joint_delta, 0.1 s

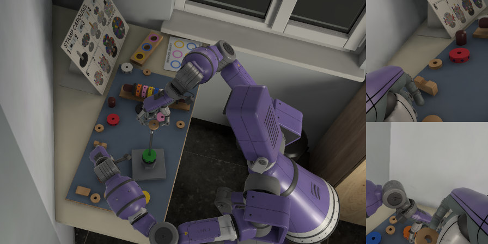R joints 149 36 -70 103 94 -82 64, 509 -11 291, -9 33 -94, 97 26 0, 19, tips 17 23 106, 17 69 108, 6 45 63, -10 43 56. L joints 117 28 -74 70 93 -58 8, 661 30 32, -19 -28 -94, -82 58 0, 27, tips 16 -18 107, 16 -75 108, 6 -44 74, -10 -40 66. Torso joints 244. Base. Camera 390 740 1539, 2 -54 -84, -97 -21 12

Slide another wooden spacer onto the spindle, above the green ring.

R498484498499490505515485t500503498i500495498m500500500r500499501 L500500500501500500500501t500500501i500501500m500500500r500500500 B500500500
